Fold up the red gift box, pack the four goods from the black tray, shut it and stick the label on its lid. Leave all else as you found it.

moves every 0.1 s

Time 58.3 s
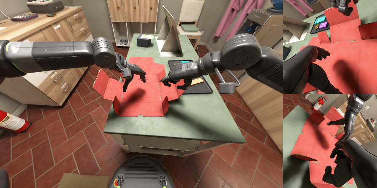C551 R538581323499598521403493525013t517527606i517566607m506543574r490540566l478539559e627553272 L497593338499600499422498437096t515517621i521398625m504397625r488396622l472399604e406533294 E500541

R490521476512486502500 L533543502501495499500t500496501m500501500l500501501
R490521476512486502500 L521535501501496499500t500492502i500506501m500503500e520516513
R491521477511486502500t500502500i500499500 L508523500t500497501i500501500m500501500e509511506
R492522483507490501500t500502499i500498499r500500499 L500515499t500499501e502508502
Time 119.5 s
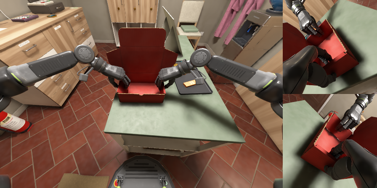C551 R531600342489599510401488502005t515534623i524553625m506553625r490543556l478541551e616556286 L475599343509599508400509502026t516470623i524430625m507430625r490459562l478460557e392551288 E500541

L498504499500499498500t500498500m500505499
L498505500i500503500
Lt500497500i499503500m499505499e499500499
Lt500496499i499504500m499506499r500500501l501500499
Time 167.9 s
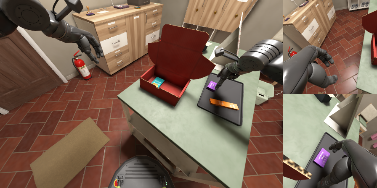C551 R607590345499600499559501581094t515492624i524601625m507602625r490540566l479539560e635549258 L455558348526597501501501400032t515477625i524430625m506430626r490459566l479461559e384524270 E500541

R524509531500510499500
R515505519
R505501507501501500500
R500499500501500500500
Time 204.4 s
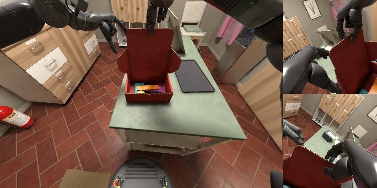C551 R512537366491597521499479598019t515530624i524564625m506564626r490540566l478539560e584521298 L481546361546587516458538418091t515506625i524400626m506401626r490459566l479461560e391529281 E500541

hold
Rt500502500i500497500m500497500 L501500500503507502500
R501499497501500501500t500504500i500495500m500495500 L502501502506514504500
R501500491507500501500m500494500 L501502504508518505500
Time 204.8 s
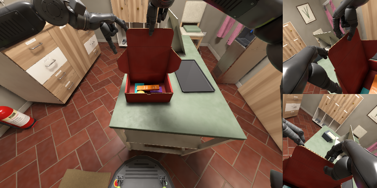C551 R512537366491597522499478598013t515532624i524561625m506561626r490540566l478539560e585521298 L481547361545588515447541426091t515506625i524400626m506401626r490459566l479461560e392532282 E500541

R502501483513500502500t500504500i500495500m500494500 L501502503508518505500
R502502477516499504500t500503501i500495500m500494500 L501502502508519505500e508513511
R502504476516498505500t500503501i500495500m500494500 L502502501508519505500
R502507478516497505500t500504500i499494500m500494499 L502502501508519505500
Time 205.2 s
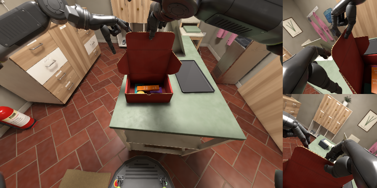C551 R512539358485589542499457590004t515536625i524555626m506554626r490540566l478539560e594524295 L481549363543589513427543447091t515506625i524400626m506401626r490459566l479461560e394538287 E500541

R502510480516497505500t500506500i499494500 L501505501508518505500
R502511481516497505500t500506499m500499499 L501504501508518505500
R502513482516497504500t500506498i499496498m500497498l501500499e517515495 L501504501508518505500
R502517483516497504500t501512495i498492496m499493497r500500497l501500497 L501504500508519505500
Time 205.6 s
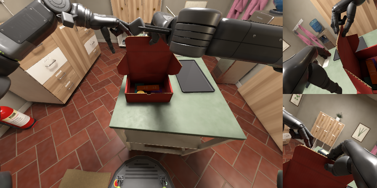C551 R513541351478576561499437578000t515539625i524554627m506553625r490540566l479539559e602529293 L481550363540591513414542472091t515506625i524400626m506401626r490459566l479461560e399542292 E500541

R502519486516497504500t501516493i497489494m499490495 L501504500507517504500e515503511
R501520488516496504500i497489495r500500497 L501501500505511502500
R500522489515496503500t500509497i498491497m500492496l500500499
R495525491511499500500t500502500i499496499m500497499r500500501l500500501
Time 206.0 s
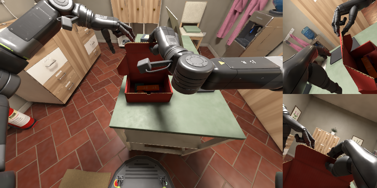C551 R513545347471560575500422563000t516543623i524556626m506555626r490540562l479539557e606538293 L481552364539591513410541487091t515506625i524400626m506401626r490459566l479461560e403543295 E500541

R491528493507502498500t500497501i500499500m499500500
R490531498505502498500t500495501i499500500m499500499
R494528500506501499500t500498501i500498500m499497499
R498526502507500499500t500499500i500499500m500497499e496519504
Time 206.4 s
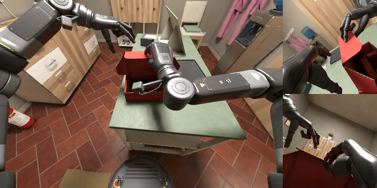C551 R510554345473552581500416553005t515539624i525558627m506560627r490540564l479539558e602546296 L481552364539591513410541486091t515506625i524400626m506401626r490459566l479461560e403543295 E500541

R500526504506500499500t500498500i500501499m500497499e499518502
R499528508504500499500t500492499i500510499m500502497r500500501e496518503
R499529512503500499500t500485499i499514498m500505496r500500502l500500501e498518502
R499526514502500499500t500483498i499512496m499501494e497515502
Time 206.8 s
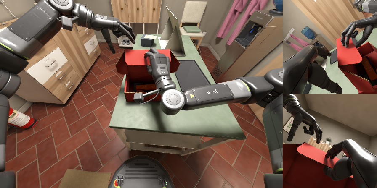C551 R510563348473542586500410544031t515527624i525570626m507577627r490540565l479539559e602552297 L481552364539591513410541486091t515506625i524400626m506401626r490459566l479461560e403543295 E500541

R499519513t500485499i498505498l500500501
R500503503497500500500t500497500i499499500m499494496
R501485492494500500500t500504501i500497501m500495498
R501475486493500500500i500497501m500495499
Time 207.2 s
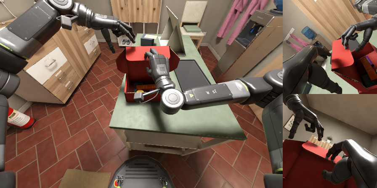C551 R510564348473545585499412547037t515520624i524572625m506571622r490540566l479539559e602553297 L482552363539591513410541486091t515506625i524400626m506401626r490459566l479461560e403543294 E500541

R501472486491501500500m500496501e502476498
R501466491487501500500e501468497
R500459492484500500500m500498501e501461494
R500461485484500500500m500499501e502463493
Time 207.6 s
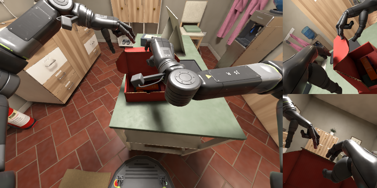C551 R510550343473561575500422563031t515523624i524570625m506568624r490540566l479539559e602541295 L481552364539591513410541486091t515506625i524400626m506401626r490459566l479461560e403543295 E500541

R500468476486500500500m500501501
R500483480491500499500m500502501
R500493491m500502501
hold
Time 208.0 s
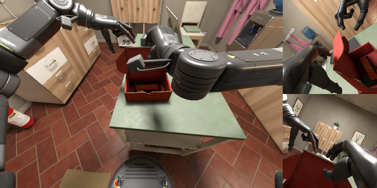C551 R510544337474568568499429571031t515523624i524570625m506569625r490540566l479539559e602533294 L481552364539591513410541486091t515506625i524400626m506401626r490459566l479461560e403543295 E500541

hold
hold
R506495498494496498500
R511491498488491496500
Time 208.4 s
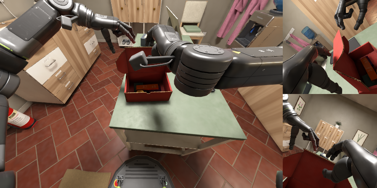C551 R511543337473572563495433574031t515523624i524570625m506570625r490540566l479539559e604532293 L482552364539591513410541486091t515506625i524400626m506401626r490459566l479461560e403543295 E500541

R515488498485489495500
R514489498484488494500
R513489498484488494500
R512488498485488495500t500497500i500503500m500504500
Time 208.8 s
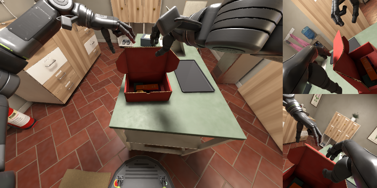C551 R516540336471585544480450584031t515523624i524570625m506570625r490540566l479539559e612530285 L481552364539591513410541486091t515506625i524400626m506401626r490459566l479461560e403543295 E500541

R512483501491485495500t500492500i500509500m500509500
R512479505498483496500t500486500i500514500m500514500e513502488
R514481511502481497500t500483500i500517500m500517500e513506489
R516487516503481498500t500482500i500518500m500518500
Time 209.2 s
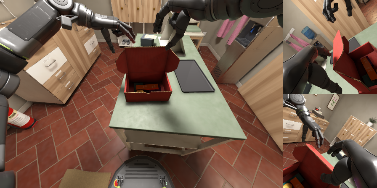C551 R522533339467589531455457578063t515508624i524586626m506586625r490540566l479539559e617530280 L481552364539591513410541486091t515506625i524400626m506401626r490459566l479461560e403543295 E500541

R518495520503481498500t500483500i500516500m500516500
R518500522504481497500
R517504523504481497500
R515507522504481497500
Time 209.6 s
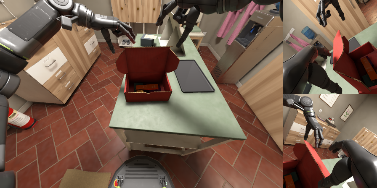C551 R528533348463589525435456562090t515494624i524599626m506599625r490540566l479539559e619536280 L481552364539591513410541486091t515506625i524400626m506401626r490459566l479461560e403543295 E500541

R513510521503481497500
R513513520503481497500
R511515519504481497500
R510517518504481497500
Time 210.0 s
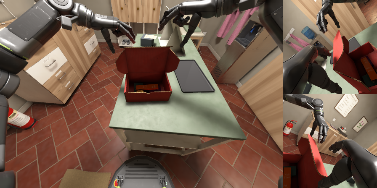C551 R533539356461590519420456540091t515494624i524599626m506599625r490540566l479539559e615543285 L481552364539591513410541486091t515506625i524400626m506401626r490459566l479461560e403543295 E500541

R507520516504481497500
R505522514503481497500e482510516 L501498498
R501524510503481497500 L510499492500499500500
R498524506503483498500t500501500 L518501486500498500500t500499500i500501500
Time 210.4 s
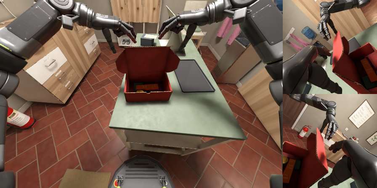C551 R535548361460591512411458516091t515494624i524599626m506599625r490540566l479539559e609548292 L484551362539591513410541485091t515506625i524400626m506401626r490459566l479461560e403543294 E500541

R497525501502490499500i500499500m500499500 L515509486501498500500t500497501m500502500r500500499
R498522497i500501500m501500500 L507516491501498499500t500500499m500501500r500501500
R499516495501501501500i500499500m500499500 L501516494500498499500t500498500m500501500r500500499
R500510496501502501500t500503500i500497500m500497500 L501510495500498498500t500493501i500504501m500503500r500500497l500500498
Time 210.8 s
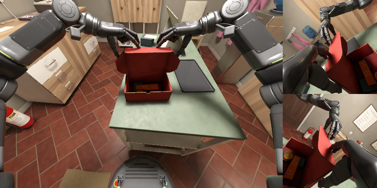C551 R534556360458590512410457511090t515495624i524600625m507599625r490540566l479539559e608553293 L487556359540590515411542483088t515504625i524400625m506402626r490460566l479461560e400545293 E500541

R499505496501506502500t500504501i500498500m500499500 L502506496500494498500t500486502i499508501m500507500
R497503495500510503500t500509501i500495501m500496500r500500498l500500499 L504504495501490497500t500483502i499510502m500509500r500500497l501500497
R496503495500511504500t501515501i499492501m500493500r500500497l501500497 L504504495501489497500r500500497l501499497e488496490
R496502496500509503500t501518501i499490502m500490500 L504503496501491497500t501490500i500508501m500508500r500500497
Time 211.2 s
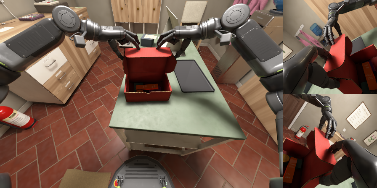C551 R533557360456588517414453519080t515502625i524597626m507597625r490540564l479539558e612556289 L488557358542588521415547474073t514492627i523405627m506405625r490460563l479461557e395546290 E500541

R496502497501508503500r500500497 L503503497500492497500t501499500i500503500m500504500r500500497l500500498
R496502497501508503500t501509499i500493500m500492500r500500497l501500498 L504503497500492497500t501505499i500500499m500501500r500500497l500500498
R496502497501508503500t500499499i500498499m500496500l500500498e509500491 L504503498501492497500t502505499i500500499m500502500r499499498l500499499
R496502498501508504500i500498499m500496500r500501498l500501498e509500491 L505502498502492497500r499499500l500499500
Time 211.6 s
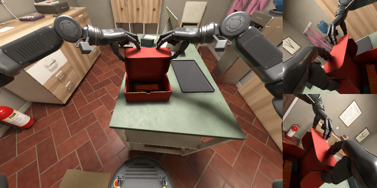C551 R532558359454585525419448528066t514511625i524591626m507592625r490540561l479539555e616558286 L490558357545585528422552465074t513496625i524407626m507407625r490459559l479460554e392545287 E500541

R496502498501507504500t501501500i500495500m500493500 L505502498502493496500t502499500i500501500
R496502498501506504500t502504500i500496500m499495500r500501500l500501500 L504502498502494496500t502496500i500502500m500503500r500500501l500500501
Rt502505500 L503501498501496497500r500500501
R498502499500501501500l500500501 Li500502500
